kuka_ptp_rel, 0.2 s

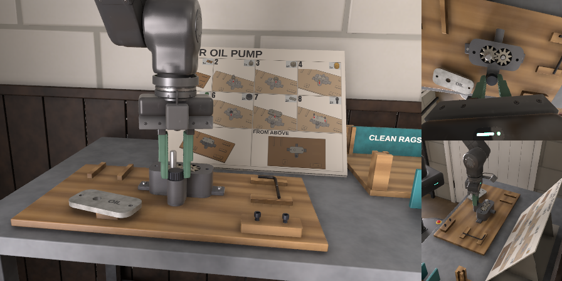R joints -10 40 96 0 44 162, 519 18 74, 0 0 -100, 47 -88 0, 25. Torso joints 471. Camera 33 -207 272, 91 31 -27, 33 -94 3

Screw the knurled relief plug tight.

PTP_REL {A1 0.00, A2 0.02, A3 -0.04, A4 -0.02, A5 0.05, A6 2.51}
GRIP(39.7)
